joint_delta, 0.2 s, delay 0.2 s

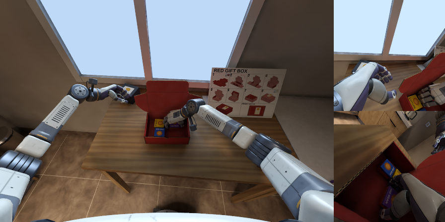R joints 46 20 -62 66 73 -55 -64, 587 -45 23, 17 -6 -98, 1 100 -6, 70, tips 15 4 125, 21 89 126, 4 89 126, -13 89 121, -27 91 108. L joints 37 40 -33 73 93 -49 10, 654 216 188, -6 -76 -64, -100 8 0, 28, tips 15 -25 125, 21 -69 125, 4 -68 125, -12 -69 122, -28 -71 109. Torso joints 842. Base. Head 0 50. Camera 127 0 709, 64 0 -77, 0 -100 0

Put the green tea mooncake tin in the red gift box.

R522530507580491457563500t500500500i500499500m500501500r500500500l500500500 L500500500501500500500500t500500499i500500500m500500500r500500500l500500500 B500500500
